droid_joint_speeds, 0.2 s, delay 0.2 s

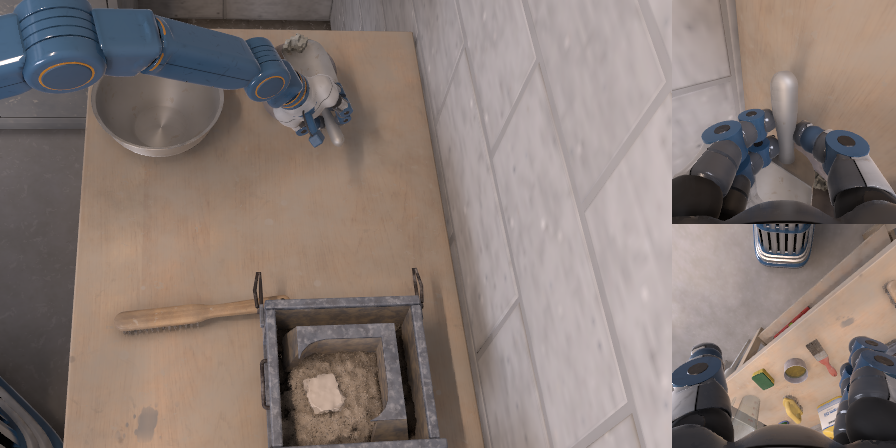R joints -25 35 8 94 -24 64 -45, 447 26 1197, 0 0 -100, 0 100 0, 115, tips 0 -72 116, 15 70 117, -15 70 117. L joints 48 56 -26 56 14 17 -6, 376 810 991, 23 55 -80, -41 -69 -60, 11, tips 0 19 115, 15 -15 117, -15 -14 116. Torso joints 316. Camera 851 60 2134, -25 45 -86, 76 64 12

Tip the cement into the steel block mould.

[-0.01, 0.00, 0.00, 0.00, 0.00, 0.00, 0.01, 0.00, 0.000, 0.000, 0.000, 0.000, 0.000, 0.000, 0.000, 0.000, 0.000, -0.48, -0.18, -0.33, 0.41, -0.13, -0.07, 0.16, 1.00, 0.000, 0.000, 0.000, 0.000, 0.000, 0.000, 0.000, 0.000, 0.000, 0.000]
